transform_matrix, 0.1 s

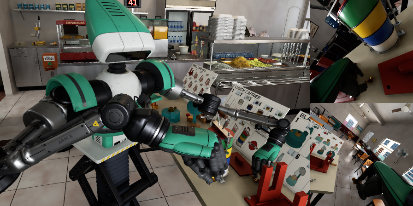R 542 -198 357, 35 24 -90, 74 52 43, 0, tips 15 39 124, 16 54 125, 6 44 68, -10 41 60, -21 40 55. L 505 335 43, 9 -13 -99, 31 95 -9, 10, tips 15 -29 124, 15 -64 125, 6 -44 74, -10 -40 66, -21 -39 60. Base. Camera 698 -556 646, -61 71 -35, 75 66 2
right matrix: -0.575 0.738 0.352 0.542 0.818 0.522 0.240 -0.198 -0.007 0.426 -0.905 0.357; gripper: 0.000; thumb: 0.015 0.039 0.124; index: 0.016 0.054 0.125; middle: 0.006 0.044 0.068; ring: -0.010 0.041 0.060; little: -0.021 0.040 0.055
left matrix: -0.947 0.307 0.091 0.505 0.294 0.947 -0.128 0.335 -0.126 -0.095 -0.988 0.043; gripper: 0.010; thumb: 0.015 -0.029 0.124; index: 0.015 -0.064 0.125; middle: 0.006 -0.044 0.074; ring: -0.010 -0.040 0.066; little: -0.021 -0.039 0.060
base: 0.000 0.000 0.000

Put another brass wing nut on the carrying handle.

right matrix: -0.575 0.739 0.352 0.542 0.818 0.522 0.240 -0.198 -0.007 0.426 -0.905 0.357; thumb: 0.016 0.043 0.123; index: 0.018 0.049 0.125
left matrix: -0.944 0.319 0.090 0.508 0.306 0.943 -0.129 0.332 -0.126 -0.094 -0.988 0.030; ring: -0.010 -0.040 0.067
